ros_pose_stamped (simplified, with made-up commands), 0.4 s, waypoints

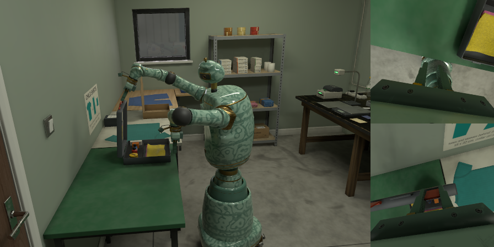R 672 -191 373, 50 -1 -86, -2 -100 0, 32. L 362 143 127, 6 1 -100, -1 -100 -1, 24. Base. Camera 436 1666 803, -9 -94 -32, -99 10 -3
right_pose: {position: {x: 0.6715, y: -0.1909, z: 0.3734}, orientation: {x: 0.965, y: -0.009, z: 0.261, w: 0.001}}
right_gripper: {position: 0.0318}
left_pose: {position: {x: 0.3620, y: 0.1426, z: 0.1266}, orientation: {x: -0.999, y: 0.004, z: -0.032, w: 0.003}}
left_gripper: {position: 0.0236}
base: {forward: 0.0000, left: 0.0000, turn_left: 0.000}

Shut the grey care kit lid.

right_pose: {position: {x: 0.5700, y: -0.1895, z: 0.3543}, orientation: {x: 0.990, y: -0.008, z: 0.141, w: 0.004}}
right_gripper: {position: 0.0264}
left_pose: {position: {x: 0.3616, y: 0.1427, z: 0.1267}, orientation: {x: -0.999, y: 0.003, z: -0.032, w: 0.004}}
base: {forward: -0.0001, left: -0.0004, turn_left: 0.000}
